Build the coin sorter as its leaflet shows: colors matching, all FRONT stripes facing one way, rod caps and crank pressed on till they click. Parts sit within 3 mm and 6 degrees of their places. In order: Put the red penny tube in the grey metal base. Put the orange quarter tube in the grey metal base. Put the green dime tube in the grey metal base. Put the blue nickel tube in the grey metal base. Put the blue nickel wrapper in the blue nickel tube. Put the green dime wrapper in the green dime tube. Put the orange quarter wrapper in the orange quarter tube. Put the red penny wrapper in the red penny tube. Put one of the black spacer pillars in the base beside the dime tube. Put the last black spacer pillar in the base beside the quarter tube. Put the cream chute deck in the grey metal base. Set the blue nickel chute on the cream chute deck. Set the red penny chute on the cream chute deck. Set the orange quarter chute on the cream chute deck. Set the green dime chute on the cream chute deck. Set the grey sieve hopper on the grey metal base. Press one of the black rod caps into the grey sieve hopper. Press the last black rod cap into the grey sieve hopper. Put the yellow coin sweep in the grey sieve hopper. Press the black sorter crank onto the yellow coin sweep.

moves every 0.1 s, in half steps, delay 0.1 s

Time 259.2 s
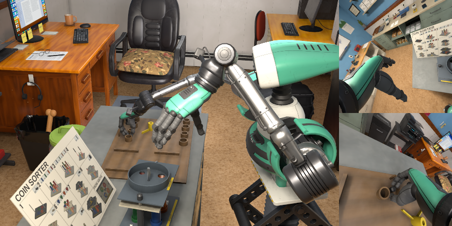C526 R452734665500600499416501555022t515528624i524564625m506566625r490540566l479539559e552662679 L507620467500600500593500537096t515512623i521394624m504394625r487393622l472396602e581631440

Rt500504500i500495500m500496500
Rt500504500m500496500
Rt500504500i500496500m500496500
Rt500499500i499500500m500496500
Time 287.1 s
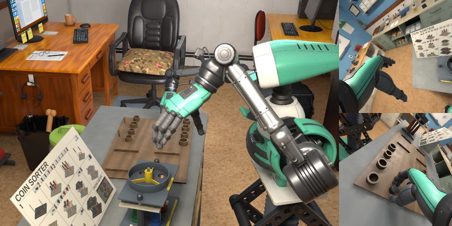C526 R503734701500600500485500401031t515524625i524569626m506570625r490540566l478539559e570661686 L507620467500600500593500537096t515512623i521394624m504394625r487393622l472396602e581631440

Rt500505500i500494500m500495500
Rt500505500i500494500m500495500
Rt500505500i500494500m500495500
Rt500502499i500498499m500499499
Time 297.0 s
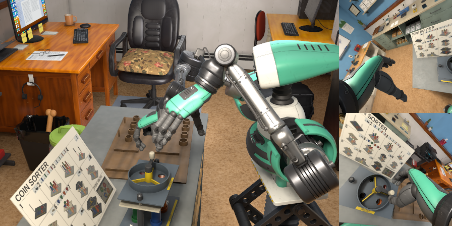C526 R487672542506600499405506531039t515519625i524574625m506573625r490540565l478539558e520630622 L508620467500600500593500537096t515512623i521394624m504394625r487393622l472396602e582630440

R508496607
R508496607
R507496603
R505496594e534512583
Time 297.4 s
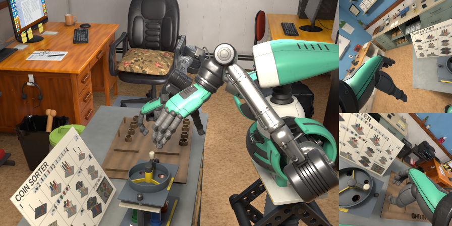C526 R488671564506600499405506531039t515519625i524574625m506573625r490540566l478539559e525633644 L507620467500600500593500537096t515512623i521394624m504394625r487393622l472396602e582630440

R506496580e535508567
R504498556
R503498532
R500498513
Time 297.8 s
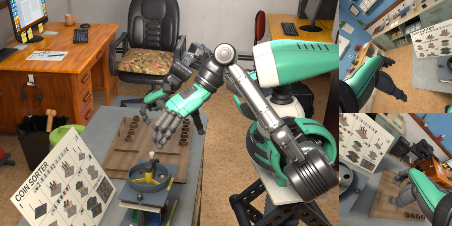C526 R489670579506600499405506531039t515519625i524574625m506573625r490540566l478539559e531635655 L508620467500600500593500537096t515512623i521394624m504394625r487393622l472396602e582630440

R499500506
R500500503
hold
hold
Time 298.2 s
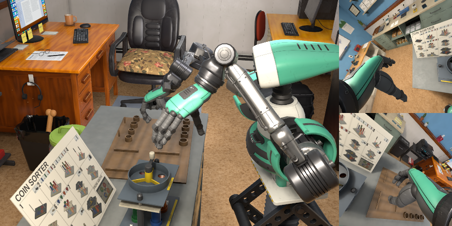C526 R489670580507600499405506531039t515519625i524574625m506573625r490540566l478539559e531635655 L507620467500600500593500537096t515512623i521394624m504394625r487393622l472396602e582630440

hold
hold
hold
hold
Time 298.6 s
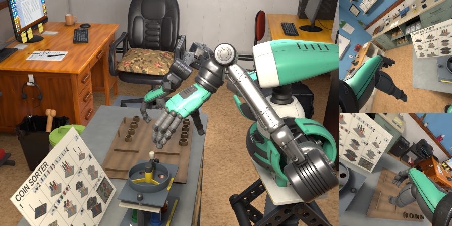C526 R489670580507600499405506531039t515519625i524574625m506573625r490540566l478539559e531635655 L507620467500600500593500537096t515512623i521394624m504394625r487393622l472396602e582630440

hold
hold
hold
hold
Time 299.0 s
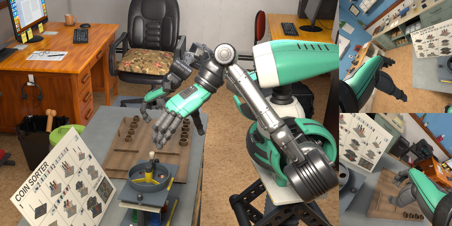C526 R489670580507600499405506531039t515519625i524574625m506573625r490540566l478539559e531635655 L507620467500600500593500537096t515512623i521394624m504394625r487393622l472396602e582630440

done
